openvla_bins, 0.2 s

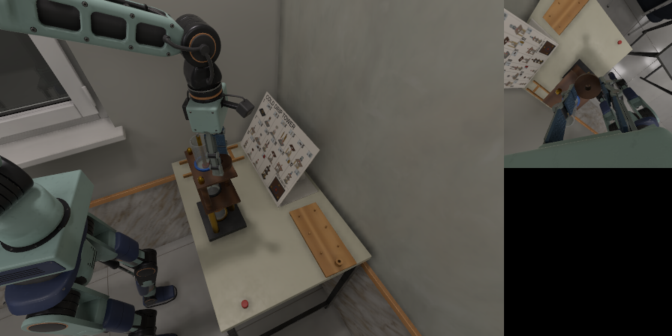R -80 -22 619, 5 67 74, -11 74 -66, 52. Base. Camera 874, -4 -67 -74

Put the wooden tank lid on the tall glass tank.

104 89 129 128 128 128 79 128 128 128
